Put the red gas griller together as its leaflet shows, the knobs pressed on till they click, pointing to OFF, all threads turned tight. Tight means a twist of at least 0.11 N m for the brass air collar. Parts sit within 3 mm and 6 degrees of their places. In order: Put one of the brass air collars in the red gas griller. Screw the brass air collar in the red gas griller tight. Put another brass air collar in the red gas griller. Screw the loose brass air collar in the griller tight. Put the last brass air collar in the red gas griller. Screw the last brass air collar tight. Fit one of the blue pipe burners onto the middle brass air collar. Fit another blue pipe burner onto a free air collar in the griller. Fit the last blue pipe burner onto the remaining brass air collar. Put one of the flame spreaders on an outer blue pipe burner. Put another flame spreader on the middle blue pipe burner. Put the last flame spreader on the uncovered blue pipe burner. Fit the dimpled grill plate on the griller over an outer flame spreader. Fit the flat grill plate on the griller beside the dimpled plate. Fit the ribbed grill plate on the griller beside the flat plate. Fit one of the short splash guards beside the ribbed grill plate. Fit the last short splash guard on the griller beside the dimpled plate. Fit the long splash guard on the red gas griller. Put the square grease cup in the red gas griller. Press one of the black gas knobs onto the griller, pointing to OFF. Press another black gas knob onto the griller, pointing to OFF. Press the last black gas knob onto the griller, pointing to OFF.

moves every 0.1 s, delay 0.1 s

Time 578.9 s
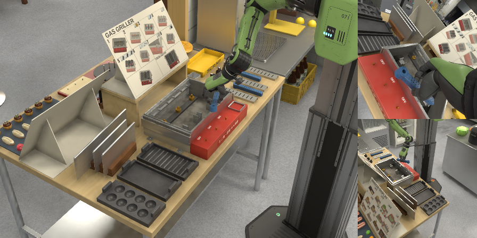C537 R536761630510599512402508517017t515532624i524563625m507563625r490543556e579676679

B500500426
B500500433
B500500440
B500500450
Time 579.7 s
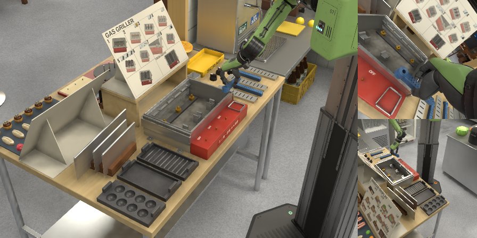C537 R555761662513599509412508547017t516531624i523563625m506563625r490543556e613676696

hold
hold
hold
hold
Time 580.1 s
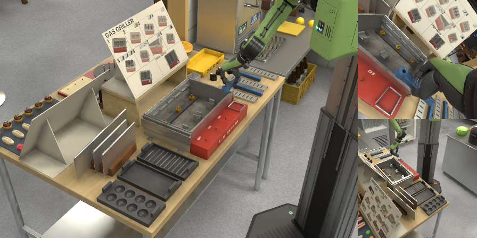C537 R555760661513599509412507547017t516531624i523563625m506563625r490543556e615677696

R494500498500508502500
R488501495500515503500
R485502493499518504500
R485501494498518504500
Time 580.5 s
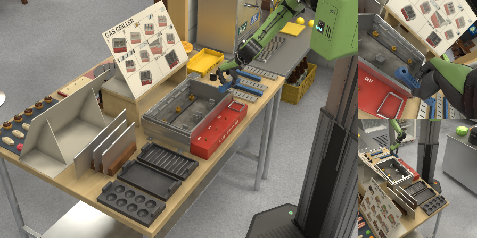C537 R552761660511599507419505559017t516531624i523563625m506563625r490543556e616683692

R484500495498518504500
R484499495498518504500
R484498495498518504500
R484498494498518504500
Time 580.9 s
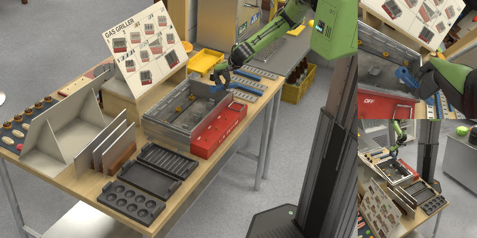C537 R545762658506600501438503578017t516531624i523563625m506563625r490543556e615694684

R484498494498519503500
R484498494499519502500
R484498494499519501500
R484498494499518500500
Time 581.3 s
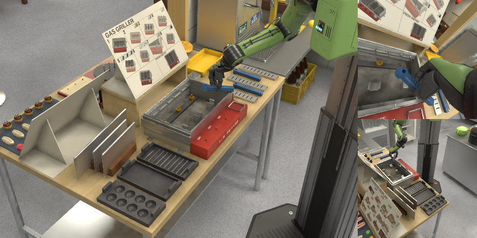C537 R538761655502600497461504592017t516531624i523563625m506563625r490543556e610702675

R484498494499518499500t501519494m499492497
R483498494500519499500
R483498494500519499500
R482498493500518499500
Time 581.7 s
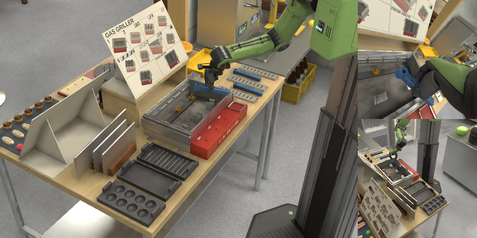C537 R531761653502600495488505599017t515531624i523563625m506563625r490543556e600709665

R480499491499517501500
R476500490498517505500
R474503490497518505500
R474506491498518503500
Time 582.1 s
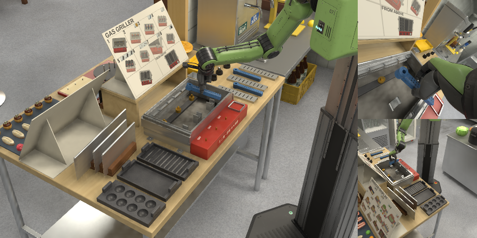C537 R521761649497600492513508599017t515531624i523563625m505563625r490543556e589712656

R475510491498517499500
R478514492498516495500
R484515494498514491500
R490514497499511489500
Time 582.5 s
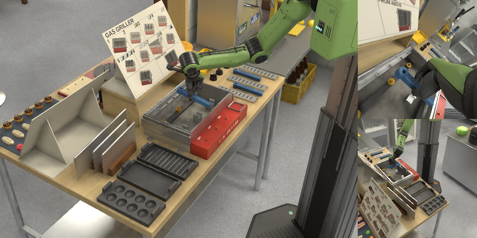C537 R511767645499599490538510592017t515531624i523563625m505563625r490543556e576712645

R495515498499509490500
R497516499499507492500
R499510499499504496500
R500503499
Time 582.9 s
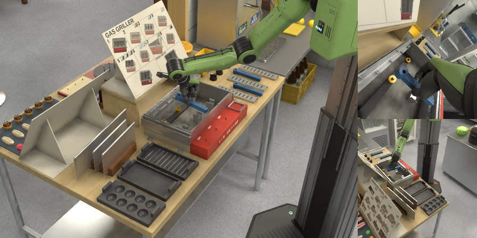C537 R510773645512598487550505586017t515531624i523563625m505563625r490543556e564707636

R501499500500500500500
R501499500
hold
R500500500
R499505500499501498500
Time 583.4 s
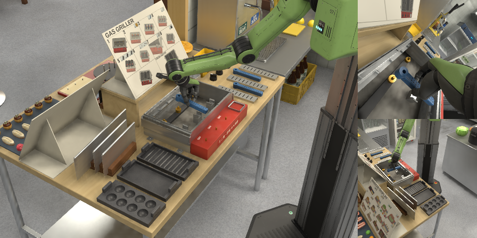C537 R510774644512598487550505586017t515531624i523563625m505563625r490543556e563706635

R499511501498501497500
R498513501498501498500
R500512501
R500507500
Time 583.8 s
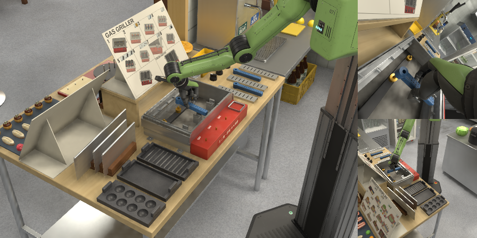C537 R509778645514598485552506586017t515531624i523563625m505563625r490543556e559704633

hold
hold
R500499500500500500500
hold
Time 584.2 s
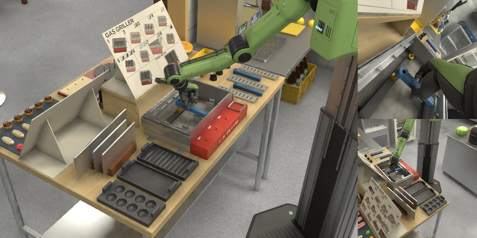C537 R510780645514598484552506585017t515531624i523563625m505563625r490543556e558704633

R499499500
R499499500500501500500
R500500499500502499500
R500502499500502500500
R500503499
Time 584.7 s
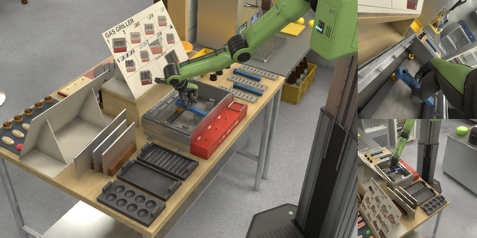C537 R509780645515598484553506585017t515531624i523563625m505563625r490543556e557703632

R501504500
R500504500
R500505500499500500500
R500504499
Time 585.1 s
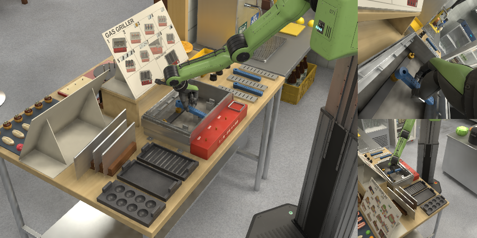C537 R509782645514598484554506584017t515531624i523563625m505563625r490543556e557703632

R500504499
R500504500500500501500
hold
R500501500
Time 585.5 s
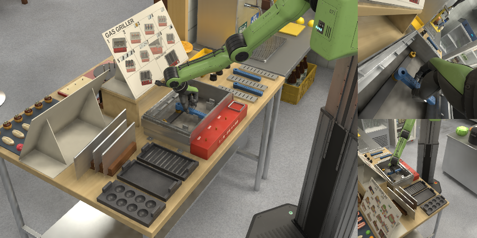C537 R509784645514598483554507584017t515531624i523563625m505563625r490543556e556702631

hold
R500500499
hold
R500500500
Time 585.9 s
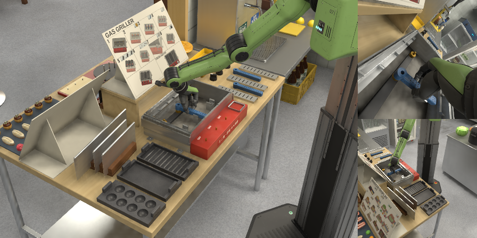C537 R509784645513598483554507584017t515531624i523563625m505563625r490543556e556702631

R500501501t501515495i499491497m500495498
R500501501500501500500t500505499i500497499m500498500
Rt500499500i500501500m500501500
Rt500498500i500503500m500503500
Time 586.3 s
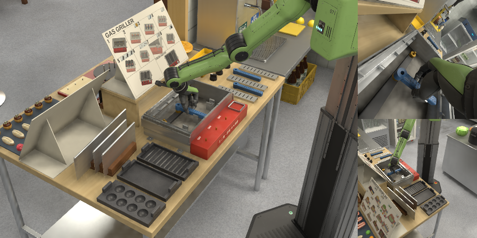C537 R509784645513598483554507584018t515530624i523563625m505563625r490543556e555701631

Rt500498500i500504500m500504500
Rt500497500i500505500m500505500
Rt501494499i500505500m500505500r500498504
Rt501495499r500497506
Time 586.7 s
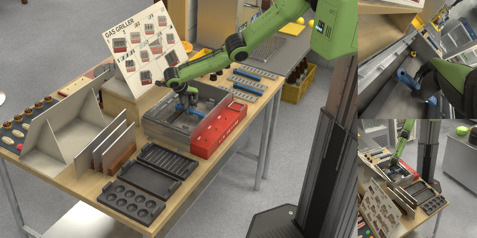C537 R509785645513598483554507584027t514526625i523568625m505568625r490543556e555701631

Rt500497500i500502500m501502500r500498508
hold
R500498500r500500504
R500488504501499499500
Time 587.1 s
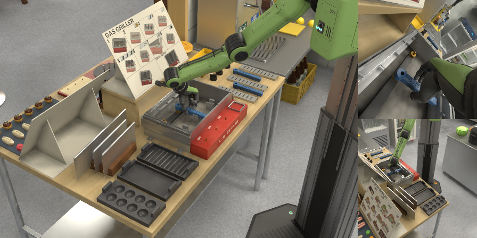C537 R509785645513598483554507584034t515522624i523571625m506571625r490540564e555701631

R500476510502497498500t500498500i501503500m500503500
R500473522503495499500
R500476534504492500500
R500482540504489503500
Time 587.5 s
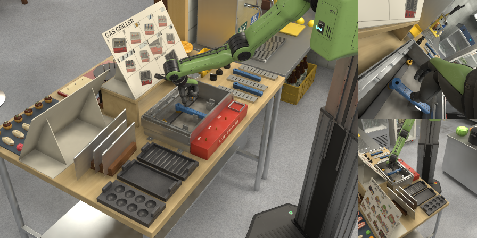C537 R509776652515598487550503587038t515521624i524573625m506573625r490540566e559703636

R500488540505486505500
R501492536505485507500
R501493533505485507500
R501494531505485506500
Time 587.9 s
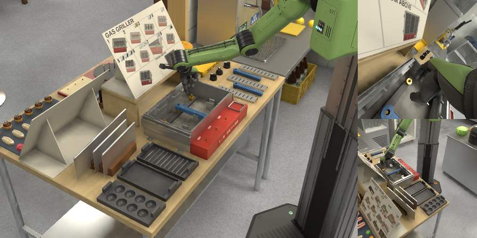C537 R509771668509600496531500595038t515520624i524574625m506574625r490540566e568705649

R501494532505485505500
R501493531506484504500
R501491529506485502500
R500494518504491501500
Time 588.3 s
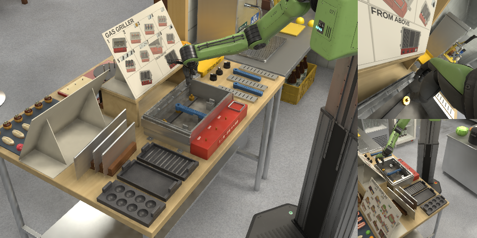C537 R509768682502600506509494599038t515520624i524574625m506574625r490540566e577704661

R500498506
hold
hold
R500499500500500500500
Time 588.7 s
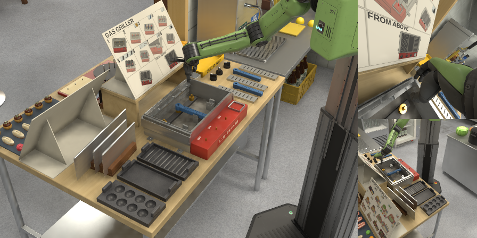C537 R509767685502600508504492600038t515520624i524574625m506574625r490540566e579703665

hold
B500500496
B500500487
B500500473
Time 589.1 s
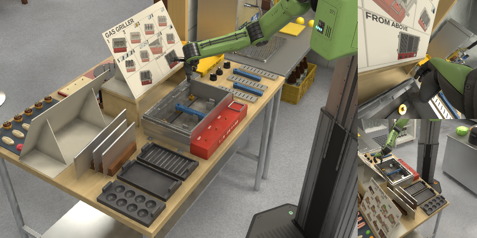C537 R509767685502600508504492600038t515520624i524574625m506574625r490540566e580703665

R501501501 B500500460
B500500448
B500500438
R501500500 B500500430
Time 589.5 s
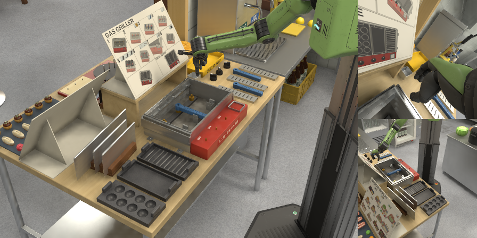C537 R523767702503600508517492598038t515520624i524574625m506574625r490540566e588703671

R501499500 B500500425
B500500423
R501499500500500500500 B500500423
B500500427
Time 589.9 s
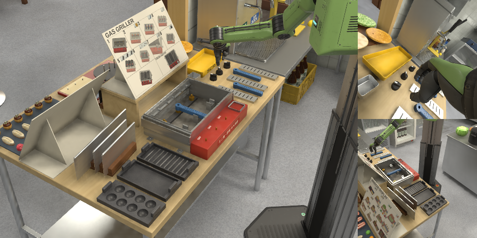C537 R551767726504600507538492592038t515520624i524574625m506574625r490540566e608703681

R500500500 B500500434
B500500442
B500500452
R499499499 B500500465
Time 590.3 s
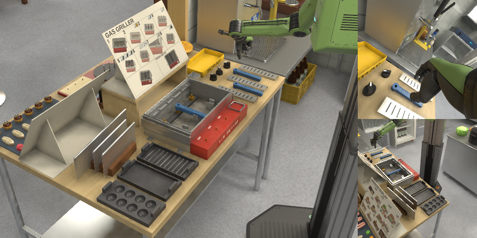C537 R579767741506600506555492583038t515520624i524574625m506574625r490540566e627703687

B500500479
R499499499
R499499499
hold
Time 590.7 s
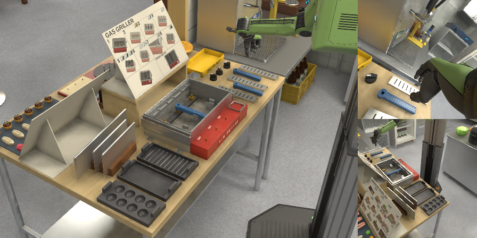C537 R587767744506600506559492580038t515520624i524574625m506574625r490540566e634703687

hold
R500500500
hold
hold
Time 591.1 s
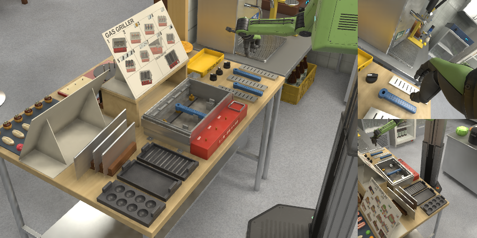C537 R587767744506600506559492580038t515520624i524574625m506574625r490540566e634703687

R497517499498499502500
R495534498495499504500
R494543497494499505500
R493542498494498505500
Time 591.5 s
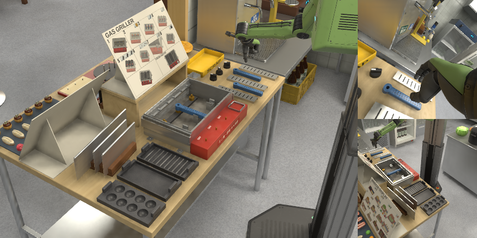C537 R585774743503600502558496581038t515520624i524574625m506574625r490540566e631704686

R496538499495499505500
R498533500496499504500
R500527500497500504500
R500521500497500503500t500505500i500497500m500497500
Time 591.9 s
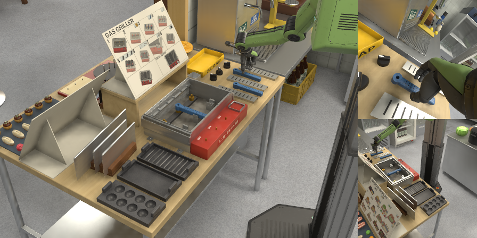C537 R583790742497600494557506582038t515520624i524574625m506574625r490540566e622706682

R500513500t500513500i500489500m500489500
R500506500m500489500
R501502500t500511500i499489500m500489500
Rt501500500i499501500m500501500
